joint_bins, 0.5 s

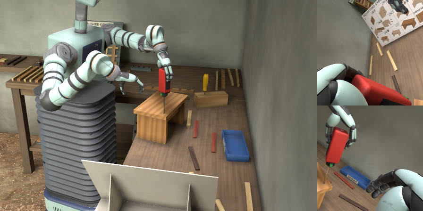R joints 40 61 11 96 121 -106 38, 514 -352 333, 1 37 -93, 91 39 16, 53, tips 13 7 105, 18 72 106, 4 72 105. L joints 98 4 -38 55 77 -100 49, 579 -150 338, 6 8 -99, -77 64 0, 34, tips 22 -16 104, 16 -64 105, 3 -61 104. Torso joints 240. Base. Camera 1138 -1584 893, -35 84 -41, 92 39 2

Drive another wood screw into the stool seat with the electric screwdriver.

128 128 128 128 128 128 128 168 128 128 128 128 128 128 128 128 128 128 128 128 128 128 127 128 56 132 130 128 127 127 128 128 128 128 128 128 128 128
